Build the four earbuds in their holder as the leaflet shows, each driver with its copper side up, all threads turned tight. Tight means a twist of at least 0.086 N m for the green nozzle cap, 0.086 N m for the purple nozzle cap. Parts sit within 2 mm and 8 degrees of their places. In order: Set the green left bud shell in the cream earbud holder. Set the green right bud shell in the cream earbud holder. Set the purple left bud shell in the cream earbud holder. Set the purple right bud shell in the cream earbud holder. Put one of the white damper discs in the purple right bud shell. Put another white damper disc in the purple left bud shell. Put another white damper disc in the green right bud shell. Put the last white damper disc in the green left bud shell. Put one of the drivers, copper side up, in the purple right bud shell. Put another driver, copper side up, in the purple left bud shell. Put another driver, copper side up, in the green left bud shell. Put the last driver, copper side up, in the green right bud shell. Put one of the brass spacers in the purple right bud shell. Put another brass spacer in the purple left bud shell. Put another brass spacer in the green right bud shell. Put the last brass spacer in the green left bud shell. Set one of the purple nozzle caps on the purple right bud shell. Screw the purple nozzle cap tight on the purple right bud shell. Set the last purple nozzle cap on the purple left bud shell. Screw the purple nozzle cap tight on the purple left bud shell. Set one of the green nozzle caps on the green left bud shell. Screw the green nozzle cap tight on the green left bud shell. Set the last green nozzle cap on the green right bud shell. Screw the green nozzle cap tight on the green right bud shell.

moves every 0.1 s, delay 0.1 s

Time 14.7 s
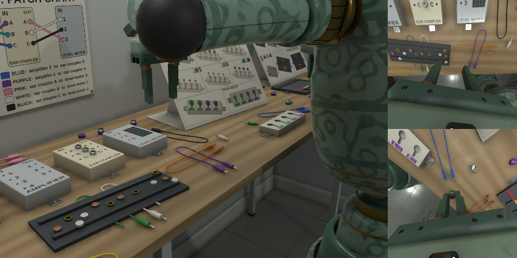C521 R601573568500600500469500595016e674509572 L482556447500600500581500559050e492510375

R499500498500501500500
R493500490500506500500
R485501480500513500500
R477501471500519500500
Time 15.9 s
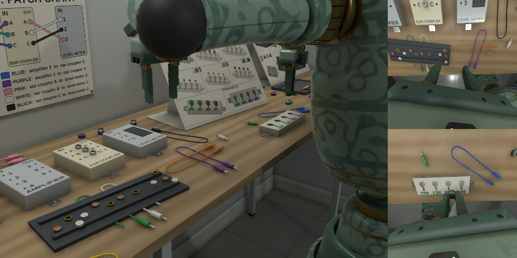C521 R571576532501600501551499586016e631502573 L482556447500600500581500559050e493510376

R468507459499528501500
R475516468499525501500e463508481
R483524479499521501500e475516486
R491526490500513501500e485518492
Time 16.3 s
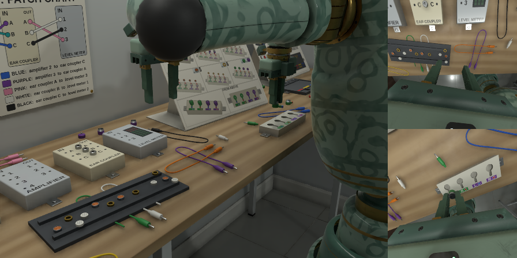C521 R558582516501600500581499559016e610501564 L482556447500600500581500559050e493510376

R497522497500506501500
R500513499499503500500
hold
R500500500500500500500
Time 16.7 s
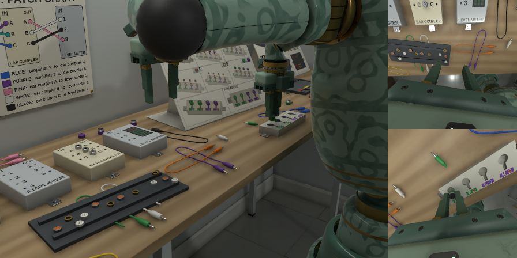C521 R557589515500600500586500551016e605507562 L482556447500600500581500559050e493511376

hold
hold
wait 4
R500502500498499498500
R499504500496499496500
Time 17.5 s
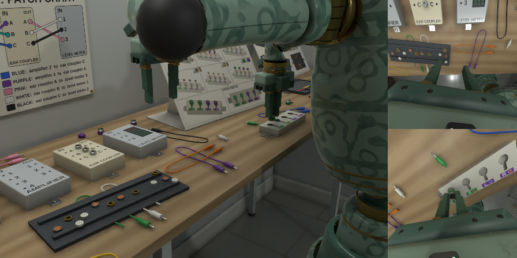C521 R557589515500600499586500552016e605507562 L482556447500600500581500559050e493511376

R498505499496498495500
R498504499496498495500
R499503500
R500502500
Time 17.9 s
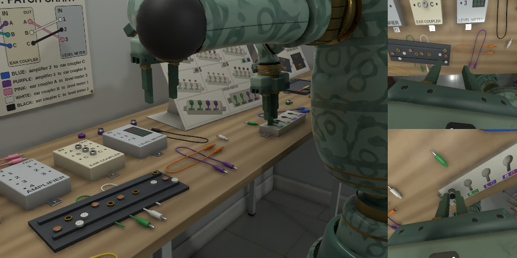C521 R556592515508599493584497554016e604510561 L482556447500600500581500559050e493511376

R501502500
R501502500
R500502500501500501500
R500501500503500503500
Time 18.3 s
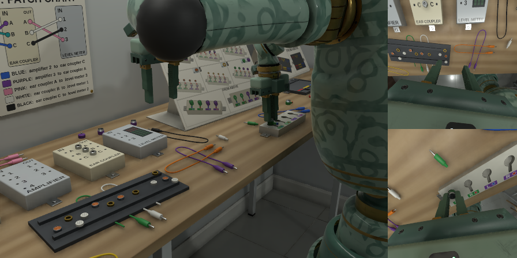C521 R556593515508599493584497554016e604511561 L482556447500600500581500559050e493511376

R501501499504500505500
R501501500505500506500
R501502500503500504500
R501504500
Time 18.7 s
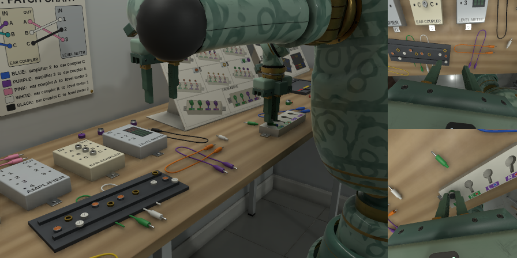C521 R556593514500600500584500554016e605510561 L482556447500600500581500559050e493511376

hold
hold
hold
R500500500500500500510
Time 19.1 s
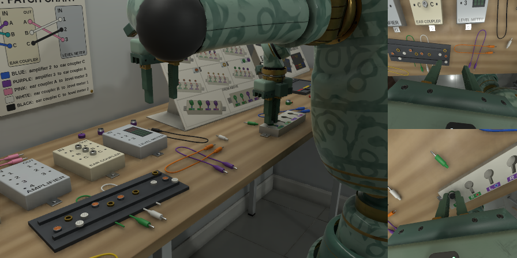C521 R556594514500600500584500554016e605511561 L482556447500600500581500559050e493511376

R500500500500500500509
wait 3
R501499500
hold
hold
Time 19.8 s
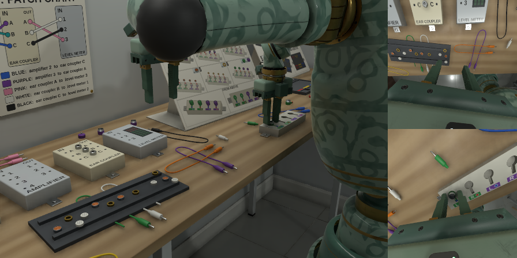C521 R556594515500600500584500554025e605511561 L482556447500600500581500559050e493511376

hold
R500488500500497500504
R502477502500493500500
R506472512501486500500
R510472523500479501500
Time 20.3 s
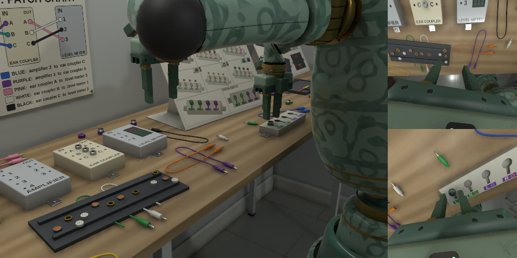C521 R557588516500600500580500560029e607505563 L482556447500600500581500559050e493511376

R514479535500475501500
R518487543500473500500
R520494546501473500500
R519498547501473500500
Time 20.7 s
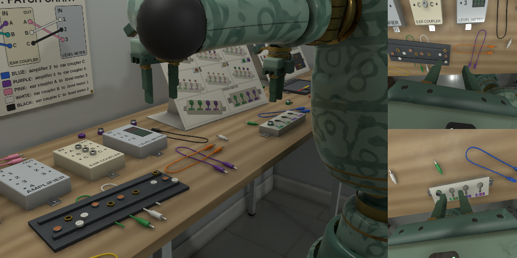C521 R562580529500600500556501583029e620504569 L482556447500600500581500559050e493511376

R519500547501472500500
R520500547500473500500
R520500547501473500500
R519500547501472501500
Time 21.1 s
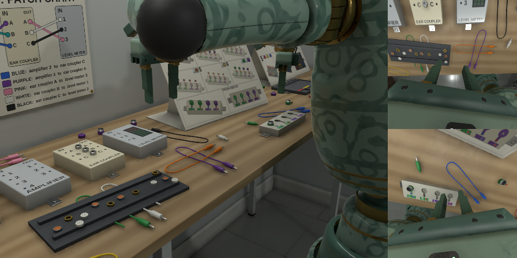C521 R571579549500600499518501598029e638508575 L482556447500600500581500559050e493511375

R519501547501472501500
R519503547501473500500
R519508545501473500500
R517513542501473501500
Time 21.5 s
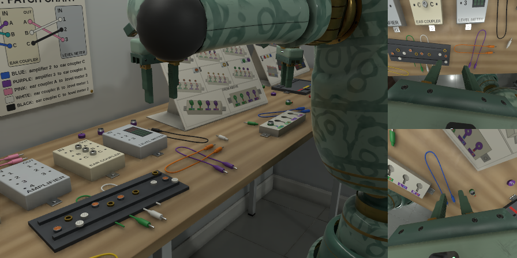C521 R580580570500600499476500597029e652512576 L482556447500600500581500559050e493511376

R513520532501476501500
R508526520501481500500
R503526509501488500500
R500521502501494501500
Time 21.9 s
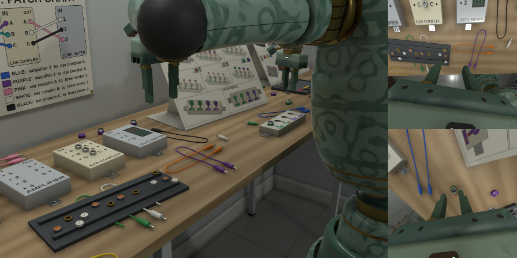C521 R586589584500600499444501583029e657519575 L482556447500600500581500559050e493511376

R500512499
R500504499501500500500
hold
hold
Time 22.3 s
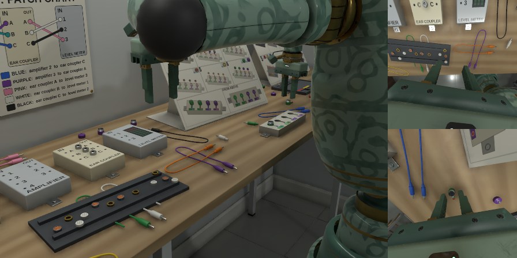C521 R587595585500600500439500580029e657523574 L482556447500600500581500559050e493511376

hold
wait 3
R501502499500500500496
R502506499
R502508499
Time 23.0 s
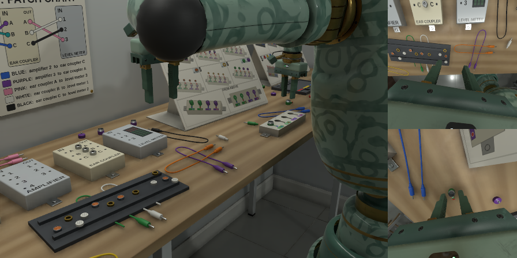C521 R586595585500600500440500580025e656523574 L482556447500600500581500559050e493511376

R501508500
R500505500
hold
hold
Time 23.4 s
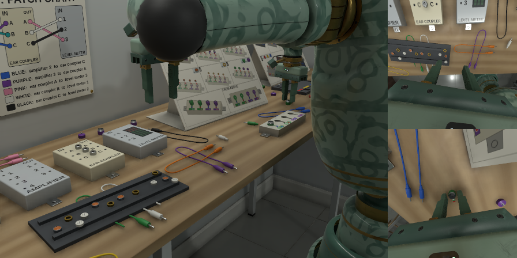C521 R587598585500600500439500580025e656524574 L482556447500600500581500559050e493511376

R501500499500500500494
hold
hold
R500499500500500500493
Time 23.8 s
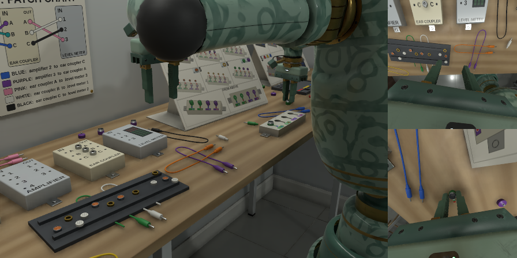C521 R587598584500600500439500580019e656524574 L482556447500600500581500559050e493511376

hold
hold
hold
R500487500500503500495
R500474499500507500500
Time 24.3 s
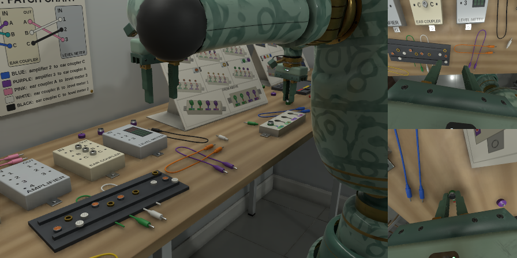C521 R587598584500600500439500580016e656524574 L482556447500600500581500559050e493511376

R499464495500513500500
R497460489499519500500
R491466474499523499500
R486476460499524499500
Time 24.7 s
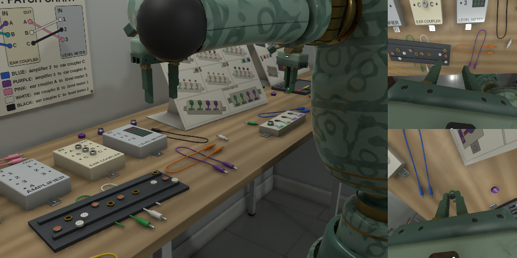C521 R586584582499600500456499590016e658517575 L482556447500600500581500559050e493510376

R483486452499525499500
R482493449499525499500
R482498448499525499500
R482500448499525499500
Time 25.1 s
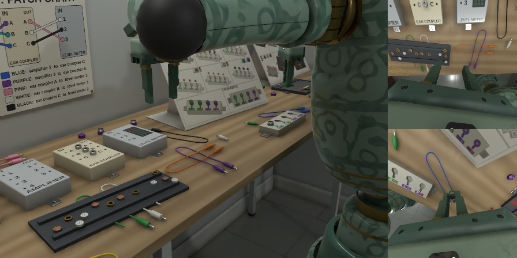C521 R578577563500600501492499600016e649510576 L482556447500600500581500559050e493510376

R482500448499525500500
R482501449499525500500
R482506450499525500500
R482511452499524500500
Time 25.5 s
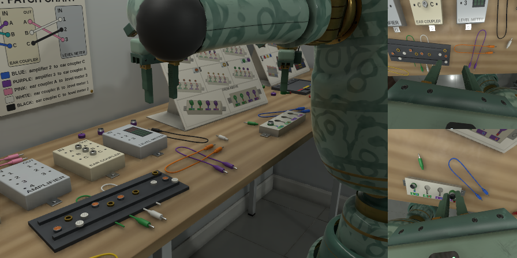C521 R570577541500600501530499595016e633505574 L482556447500600500581500559050e492510376

R486518461499522500500
R491525474499519500500
R495526487499512500500
R498523495500505501500
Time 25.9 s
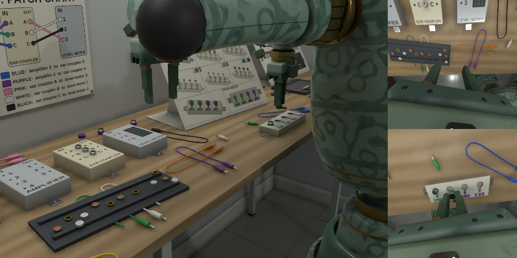C521 R563587524501600500561499579016e615509567 L482556447500600500581500559050e493511376

R500513499500502501500
R501504500
hold
hold
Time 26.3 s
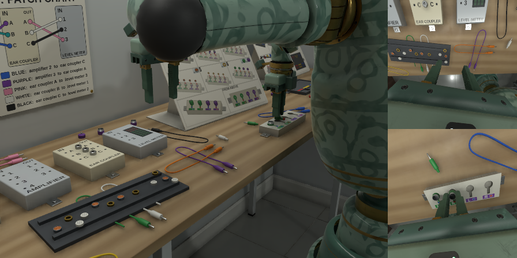C521 R563592523500600500563500577016e615511567 L482556447500600500581500559050e493511376

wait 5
R500500500496499496500
R500501499493499492500
R500503499495499494500
R500503500
